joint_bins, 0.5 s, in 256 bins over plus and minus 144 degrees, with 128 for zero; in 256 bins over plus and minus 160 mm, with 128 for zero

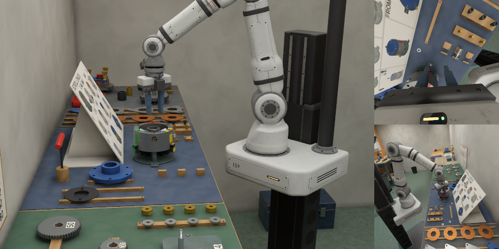R joints 49 6 122 1 52 52, 321 -293 129, 1 1 -100, -98 19 0, 36. Torso joints 439. Base. Camera 1477 1013 611, -68 -67 -29, -71 71 1

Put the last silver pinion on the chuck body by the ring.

138 128 136 128 120 138 83 128 128 128 128
